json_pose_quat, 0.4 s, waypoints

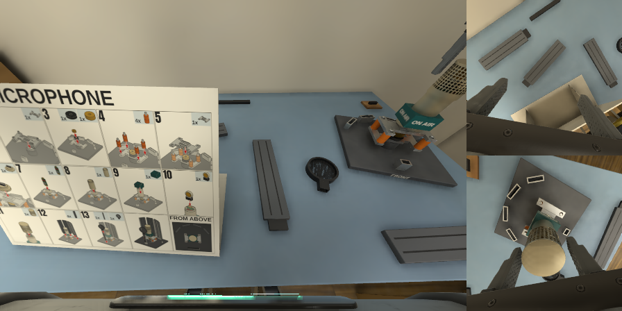R 449 -471 225, -2 0 -100, -90 -45 1, 68. L 464 197 361, 18 -18 -97, -71 -70 0, 110. Base. Head 0 50. Camera 117 0 362, 64 0 -77, 0 -100 0
{"right": {"position": [0.449, -0.471, 0.225], "rotation": [0.002, 0.850, -0.527, -0.008], "gripper": 0.068}, "left": {"position": [0.464, 0.197, 0.361], "rotation": [0.048, 0.915, -0.382, 0.121], "gripper": 0.110}, "base": [0.000, 0.000, 0.000], "head": [0.001, 0.872]}

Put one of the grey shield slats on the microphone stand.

{"right": {"position": [0.449, -0.471, 0.229], "rotation": [0.002, 0.850, -0.526, -0.004]}, "left": {"position": [0.464, 0.196, 0.361]}}
